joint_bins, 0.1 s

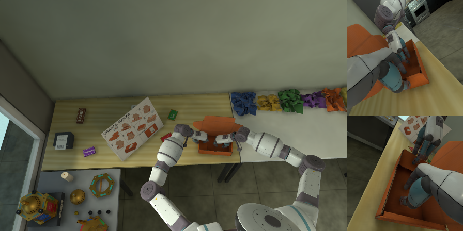R joints 73 45 -74 94 79 -47 -23, 691 -112 822, -1 1 -100, 44 90 0, 14, tips 21 34 152, 23 82 154, 9 54 88. L joints 72 30 -60 78 95 -68 -65, 731 27 874, 2 -13 -99, 11 99 -13, 14, tips 20 -33 153, 23 -81 153, 9 -55 81. Torso joints 514. Base. Camera 88 345 2578, 47 -9 -88, -20 -98 -1

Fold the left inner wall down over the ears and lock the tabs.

128 128 128 128 128 128 128 45 128 128 128 128 128 128 128 128 128 129 127 126 127 126 127 130 10 128 122 127 129 132 127 128 129 136 128 128 128 128
